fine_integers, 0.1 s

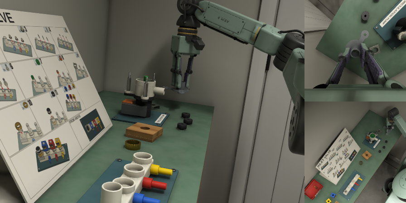R 539 -498 98, 0 0 -100, 75 66 0, 26. Base. Camera 409 593 261, 19 -96 -21, -97 -22 10
53921,-49818,9753,-12949,-28613,-36,2590,0,0,0

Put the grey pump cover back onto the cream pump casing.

55361,-47177,13578,-12704,-28723,-35,2023,-3,-12,0
